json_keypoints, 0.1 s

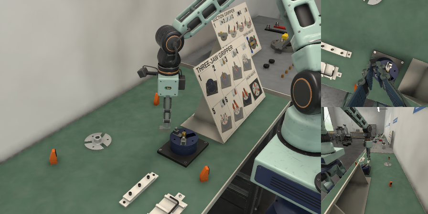R 424 107 991, 1 1 -100, 63 -78 0, 11. Base. Camera -88 747 1573, 54 -64 -54, -76 -65 0
{"arm": {"points": [423.3, 106.1, 1111.0, 414.7, 119.4, 991.0, 434.1, 95.2, 991.0]}, "base": [0.0, 0.0, 0.000]}

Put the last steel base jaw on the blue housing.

{"arm": {"points": [397.2, 57.2, 1122.0, 389.2, 63.9, 1002.0, 404.7, 51.2, 1002.0]}}
